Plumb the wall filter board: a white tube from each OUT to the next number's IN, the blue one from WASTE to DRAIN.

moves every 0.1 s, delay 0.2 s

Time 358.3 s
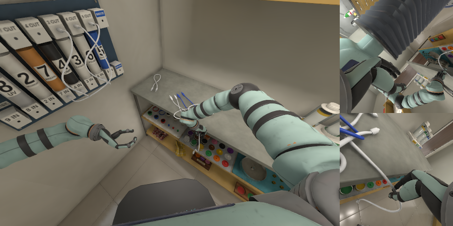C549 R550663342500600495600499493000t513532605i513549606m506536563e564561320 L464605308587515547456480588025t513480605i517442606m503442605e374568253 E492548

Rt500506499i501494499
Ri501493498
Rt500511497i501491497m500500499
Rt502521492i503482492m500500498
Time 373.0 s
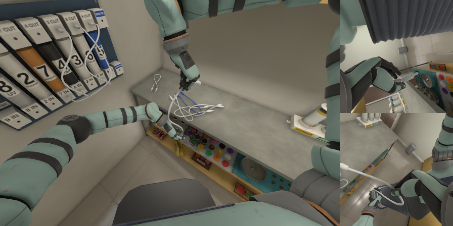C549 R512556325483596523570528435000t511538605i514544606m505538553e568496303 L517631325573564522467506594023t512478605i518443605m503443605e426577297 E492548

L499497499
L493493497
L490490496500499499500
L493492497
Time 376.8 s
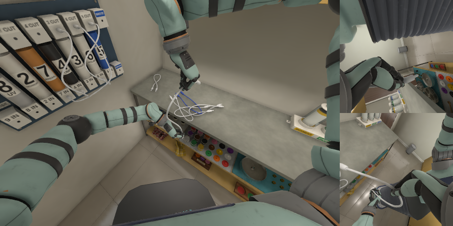C549 R512556325483596523570528435000t511538605i514544606m505538553e568496303 L518632326573564522466506594000t512472605i518464603m504457606e427577297 E492548

Lt501497499i501493502m500497499
Lt501503499i501485502m500490499
Lt501505499i501482502m500489499
Lt501506500i501483500m500490499
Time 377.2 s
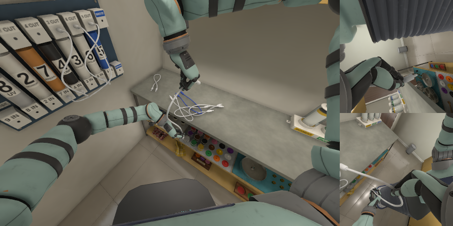C549 R512556325483596523570528435000t511538605i514544606m505538553e568496303 L518632326573564522466506594000t512471605i518461604m503455606e427577297 E492548

Li499490499
Li499498499m500498500
Li499501500m500501500
L501499499
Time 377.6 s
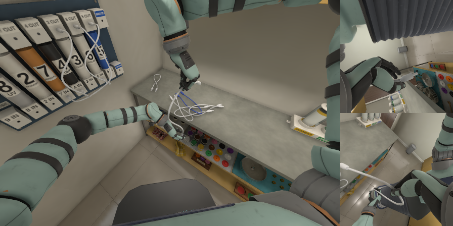C549 R512556325483596523570528435000t511538605i514544606m505538553e568496303 L518632326573564522466506594020t513476604i518443605m503444605e427577297 E492548

L503499499
L503499499t500495500i500504500m500504500
Li500505500
L500499499t500495500i500505500m500504500
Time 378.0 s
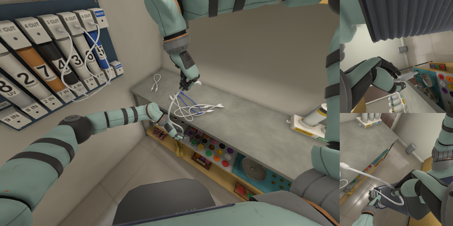C549 R512556325483596523570528435000t511538605i514544606m505538553e568496303 L518632326573564522466506594019t513477604i518445605m503445605e427577297 E492548

Lt500496500i500505500m500504500
Lt500496500i500505500m500504500
Lt500495500i500505500m500504500
Lt500501500i500500499m500504501
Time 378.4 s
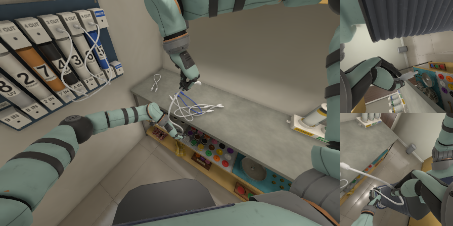C549 R512556325483596523570528435000t511538605i514544606m505538553e568496303 L519632326573564522466506594009t513471605i518450606m503450605e428577297 E492548

Lm500504500
Lm500505500
Lm500506499
Li500499501m500505500
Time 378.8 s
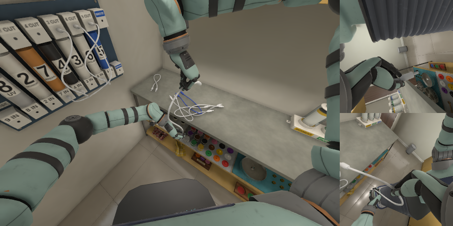C549 R512556325483596523570528435000t511538605i514544606m505538553e568496303 L519632326573564522466506594007t513472605i518451605m503455605e428577297 E492548

Lt500497500m500502500
Lt501490498i500504499m500501499
Lt501483494i499509496m500504497
Lt501483494i499511496m501505497
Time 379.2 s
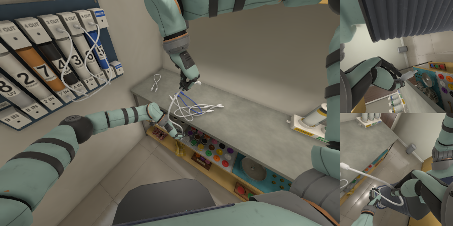C549 R512556325483596523570528435000t511538605i514544606m505538553e568496303 L519632326573564522466506594005t513472605i518450606m503459606e428577297 E492548

Lt501487495i499508497m501504498
hold
Lt501495499i500504499m500501500
hold
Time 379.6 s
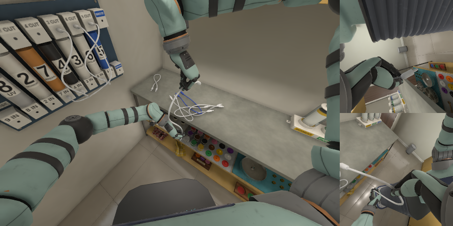C549 R512556325483596523570528435000t511538605i514544606m505538553e568496303 L519632326573564522466506594000t513465603i517452605m504461604e428577297 E492548

hold
hold
hold
hold
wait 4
